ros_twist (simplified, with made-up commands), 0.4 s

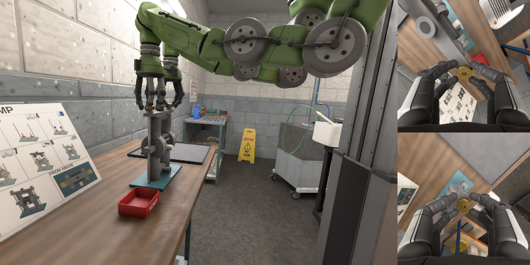R 575 -152 277, 0 0 -100, -76 -65 0, 21, tips 19 -19 147, 18 19 146, -18 19 147, -18 -19 146. L 582 38 276, 0 0 -100, -77 64 0, 22, tips 18 19 147, 18 -19 146, -18 -19 146, -18 19 147. Base. Camera 334 649 318, 14 -97 -18, -99 -15 6

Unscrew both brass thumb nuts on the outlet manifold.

right_twist: {linear: {x: 0.000, y: 0.001, z: -0.002}, angular: {x: 0.00, y: 0.00, z: -2.06}}
right_gripper: {position: 0.021}
right_thumb: {thumb_x: 0.000, thumb_y: 0.000, thumb_z: 0.000}
right_index: {index_x: 0.000, index_y: 0.000, index_z: 0.000}
right_middle: {middle_x: 0.000, middle_y: 0.000, middle_z: 0.000}
right_ring: {ring_x: 0.000, ring_y: 0.000, ring_z: 0.000}
left_twist: {linear: {x: 0.000, y: -0.001, z: 0.001}, angular: {x: 0.00, y: 0.00, z: -2.05}}
left_gripper: {position: 0.022}
left_thumb: {thumb_x: 0.000, thumb_y: 0.000, thumb_z: 0.000}
left_index: {index_x: 0.000, index_y: 0.000, index_z: 0.000}
left_middle: {middle_x: 0.000, middle_y: 0.000, middle_z: 0.000}
left_ring: {ring_x: 0.000, ring_y: 0.000, ring_z: 0.000}
cmd_vel: {linear: {x: 0.000, y: 0.000}, angular: {z: 0.000}}
